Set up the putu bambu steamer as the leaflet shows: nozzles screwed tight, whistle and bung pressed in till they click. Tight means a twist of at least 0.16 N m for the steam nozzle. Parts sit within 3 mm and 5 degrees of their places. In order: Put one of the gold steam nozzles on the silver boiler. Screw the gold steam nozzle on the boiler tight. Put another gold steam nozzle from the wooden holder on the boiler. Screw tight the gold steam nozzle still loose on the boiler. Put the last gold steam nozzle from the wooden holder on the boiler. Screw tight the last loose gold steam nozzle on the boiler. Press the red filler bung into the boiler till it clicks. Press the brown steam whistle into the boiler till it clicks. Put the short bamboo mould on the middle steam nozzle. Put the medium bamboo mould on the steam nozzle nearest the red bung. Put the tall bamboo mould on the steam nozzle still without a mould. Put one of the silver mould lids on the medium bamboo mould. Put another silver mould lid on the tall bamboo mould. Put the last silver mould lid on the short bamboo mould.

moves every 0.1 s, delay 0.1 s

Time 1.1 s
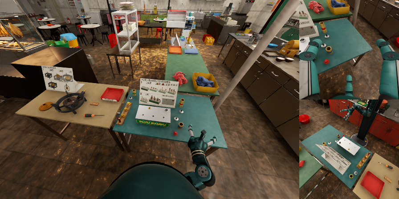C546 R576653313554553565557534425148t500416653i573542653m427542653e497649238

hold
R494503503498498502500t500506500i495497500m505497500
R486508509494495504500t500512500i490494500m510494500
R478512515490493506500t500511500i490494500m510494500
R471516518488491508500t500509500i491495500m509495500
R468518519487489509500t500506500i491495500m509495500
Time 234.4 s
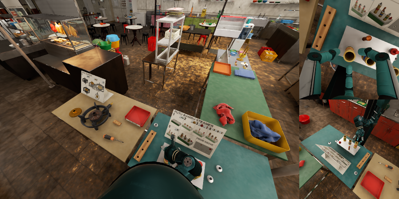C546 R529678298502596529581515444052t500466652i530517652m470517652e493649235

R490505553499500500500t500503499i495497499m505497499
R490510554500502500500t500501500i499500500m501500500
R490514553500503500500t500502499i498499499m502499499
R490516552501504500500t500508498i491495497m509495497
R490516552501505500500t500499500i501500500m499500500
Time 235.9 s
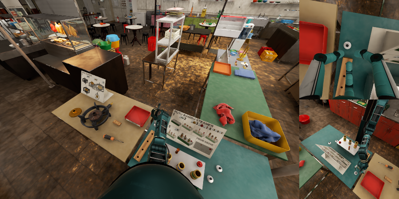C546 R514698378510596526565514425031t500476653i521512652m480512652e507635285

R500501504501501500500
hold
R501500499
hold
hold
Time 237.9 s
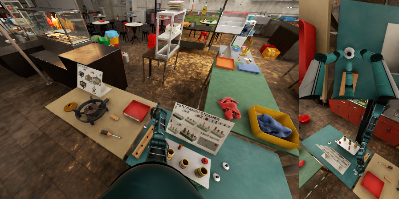C546 R514699382511596527563514424031t500476653i521512652m480512652e507632289

hold
R500500500
hold
hold
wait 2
R500509500t500504500i497498500m502499500
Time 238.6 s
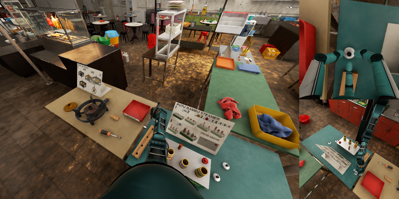C546 R514699382511596527563514424031t500476653i521512652m480512652e507632289

R501517500t500504498i496498498m504498498
R500521500t500502500i499499500m501499500
R500519500t500504499i496498499m504498499
R500512499t500508497i490494496m509495496
Rt500501500i499500500m501500500
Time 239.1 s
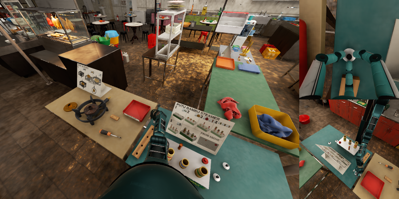C546 R514707381511596527563514423022t500481652i517510651m483510651e507630292

R500500500t500497502i503502502m498501502
Rm495503503
Rt500497501
Rt500503500i498499500m502499500
Rt500506500i495497500m504498500
hold
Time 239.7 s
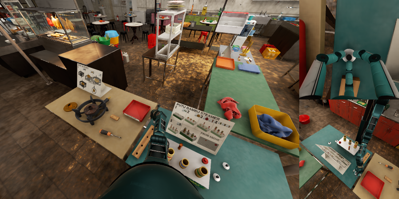C546 R514708382511596527563514423024t500480653i518510653m483510652e507629293

Rt500506500i495497500m504498500
Ri496498500m504498500
Rt500504498i495497497m505497498
Rt500508495i490494493m509495494
Rt500509495i489493493m511494493
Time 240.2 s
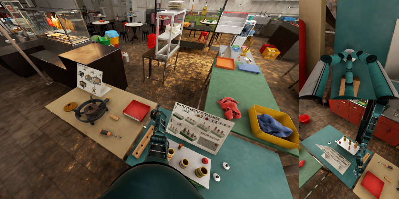C546 R514707382511596527563514424013t500486653i513507653m487508653e508629293

Rt500509495
Ri488493493m511493493
Rt500509495
hold
hold
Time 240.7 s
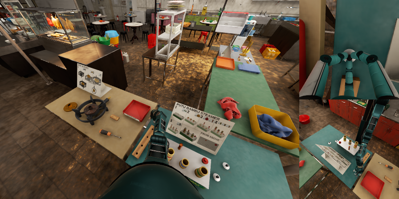C546 R514708382511596527563514423011t500487652i512507652m488507652e507629293

R500488500
R501475499
R503462494
R506455488500501500500t500510495i487493492m513493492
R511453480500502500500i486492492m513492492
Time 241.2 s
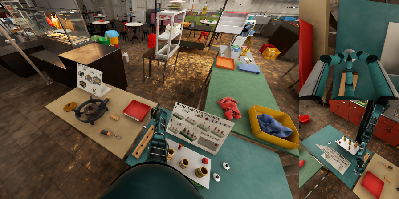C546 R514698381511596527563515424011t500487652i512507652m487507651e507633288

R515456474499502500500
R518463467499503500500
R521469462499504501500
R523476458499505501500
R524480456499505500500
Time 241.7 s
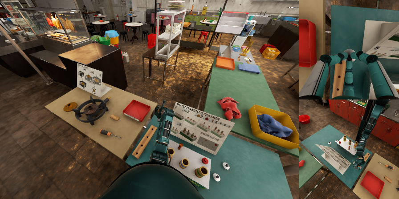C546 R522676366512596527559515421010t500487652i512507651m488507651e508640275

R525485454498506500500
R525487454498507501500
R525488454499507501500
R526488454499508500500
R526488454499509500500
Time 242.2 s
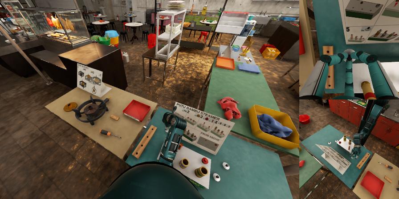C546 R536668341514596524549515414010t500487652i512507651m488507651e509646260

R525488454499510500500
R525488454499510500500
R526488454499511501500
R526488454499512501500
R526487454499513500500
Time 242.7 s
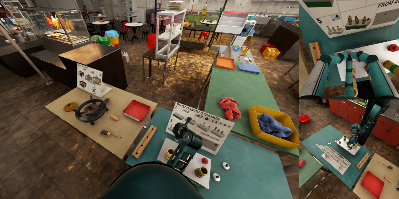C546 R549661316517596521533515407010t500487652i512507651m488507651e508648250

R526487454499514500500
R526488454499514501500
R526490454499515501500
R526491454499516500500
R526495454499516500500
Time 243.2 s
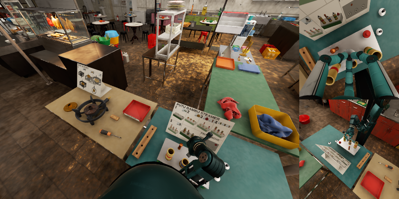C546 R563654292520597516508515401010t500487652i512507651m488507651e510648245

R525500456499515500500
R519507467499511500500
R512512480499507500500
R506510491
hold
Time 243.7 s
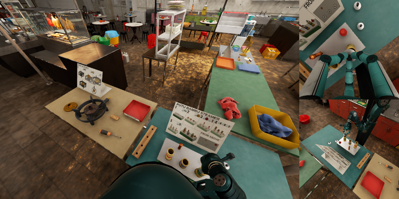C546 R573656272523597510485514402010t500487652i512507651m488507651e510648241

hold
hold
hold
R501505500500500501500
R502509500500500502500
R501510500
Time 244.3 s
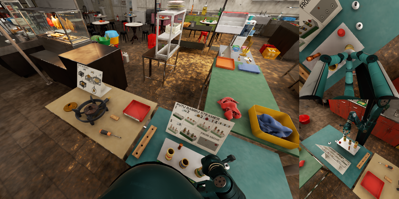C546 R574658271523597510485513402010t500487652i512507651m488507651e510648241

R500509501
R500509500
R500508500
R500507500
R500506500
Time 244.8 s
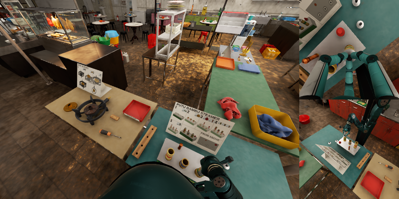C546 R574663271521597510485513402010t500487652i512507651m488507651e507649240

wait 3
Rt500506497i491496495m509495495
hold
hold
Rt500504499i495498498m505497498
Rt500501500i499500500m501500500
R500500500t500499500i501500500m499500500
Rt500499500i501501500m499501500
Rt500498499i501501499m498501499
Rt500497500i502501500m497501500
Rt500497500i503502500m497502500
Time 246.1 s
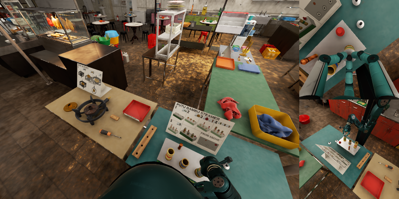C546 R574664271521597510485513402015t500485652i514508652m486508652e506649240

Rt500496500
Rt500497500
hold
Ri501501501m499500501
R500499500
hold
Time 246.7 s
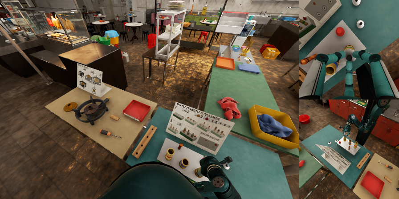C546 R574664271522597510485513402023t500480652i517510652m483510652e506649240

Rt500499500
hold
hold
R500489500t500497500i503502500m497502500
R503479501500501500500
R518477504500504500500
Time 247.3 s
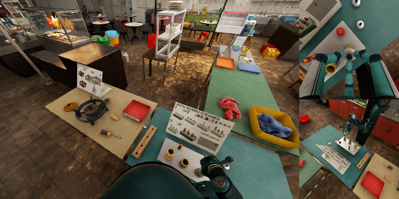C546 R574661272522597510485513402027t500478652i519511653m481511653e507649240

R534483508499507500500
R543498510499508500500
R546513511500508499500
R546523510500508498500
R544526510500508498500
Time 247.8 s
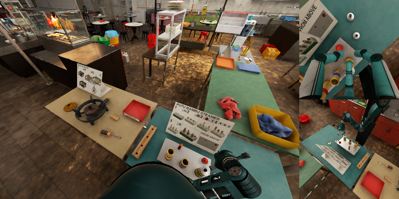C546 R594659276523597506472513405031t500476652i521512653m479512653e523645244

R543527510500508498500
R543529509500508498500
R543530509500508498500
R542531509500507498500
R539533509500506497500
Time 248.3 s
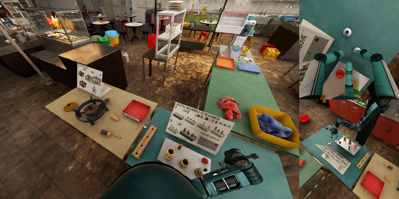C546 R617674281525597502459512410031t500476652i521512653m479512653e533641248

R537536508500506497500
R533540507500506498500
R528541506500505498500
R517535503
R508526501
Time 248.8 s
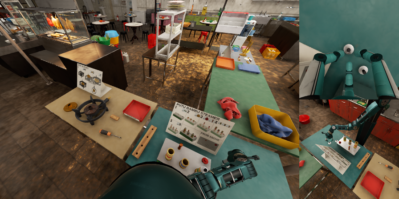C546 R635694285527596499450513414031t500476652i521512653m479512653e546633252

R502515500
hold
hold
hold
hold
R500509499500501500500i499499499m501499499
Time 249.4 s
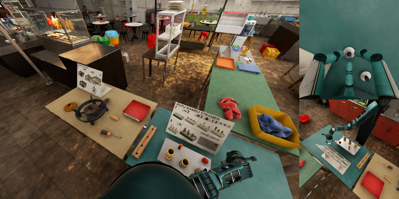C546 R636699285528596499450514414031t500476652i521512653m479512653e549630253

R499517499t500504498i493496497m506496497
R499520500t500502500i498499500m502499500
R500518501t500502499i497498499m503498499
R500511500t500506498i492495497m508495497
Rt500499500i500500501m500500501
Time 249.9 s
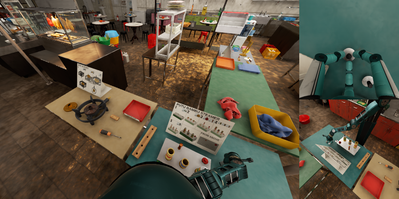C546 R636707285527596499449513415025t500479652i518510652m482510652e553627254

Rt500504499i495497498m505497498
Rt500497502i505503502m496503502
Rt500500501i499499500m501499500
Rt500498502i502501502m498501502
Rt500503501i498499501m502499501
Ri498499501m502499501
